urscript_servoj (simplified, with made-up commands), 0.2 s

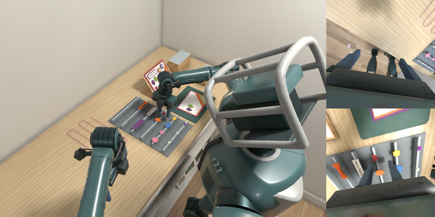R joints 36 74 -41 112 -103 91 -40, 385 -378 51, 0 1 -100, -95 31 1, 42. L joints 101 35 -83 109 -77 100 -104, 403 110 229, 0 0 -100, 0 -100 0, 110. Torso joints 422. Base. Camera 173 421 920, 18 -68 -71, -96 -29 2
right: servoj([0.6257, 1.2838, -0.7182, 1.9542, -1.8035, 1.5899, -0.6987])
right: rq_move(157)
left: servoj([1.7583, 0.6125, -1.4443, 1.9030, -1.3472, 1.7397, -1.8225])
left: rq_move(0)
set_torso([0.422])
set_base([0.000, 0.000, 0.0000])

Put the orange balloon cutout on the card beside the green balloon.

right: servoj([0.6825, 1.1685, -0.7381, 1.9277, -1.8568, 1.6621, -0.6424])
